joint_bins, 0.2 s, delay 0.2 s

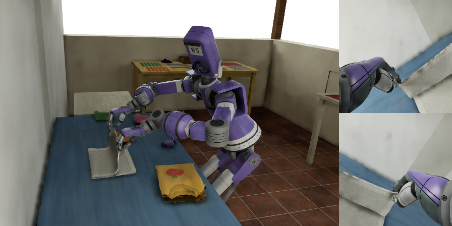R joints 103 37 -79 113 22 -74 81, 605 -51 938, 36 11 -93, 93 0 36, 0, tips 15 44 122, 23 57 125, 5 54 124, -13 52 122. L joints 105 63 -81 120 27 -62 72, 587 221 939, 36 0 -93, -93 -1 -36, 0, tips 14 -48 121, 25 -54 126, 5 -53 124, -13 -49 122. Torso joints 374. Base. Camera 744 1494 1560, -27 -91 -32, -96 27 5

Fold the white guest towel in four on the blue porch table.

119 129 123 135 110 122 135 0 128 128 128 128 128 128 128 128 128 128 128 128 114 131 126 136 103 128 142 0 128 128 128 128 128 128 128 128 128 128 128 128 128 128 128 128
